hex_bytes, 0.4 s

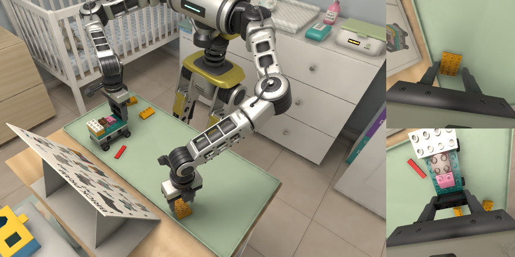R -253 687 751, 0 100 0, -73 0 69, 63. L -4 748 415, 0 100 0, 87 0 49, 56. Base. Camera 787, 3 71 70, 100 -4 0

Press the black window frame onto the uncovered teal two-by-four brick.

8008008008007FD7E55618008008008008008007E2800800800
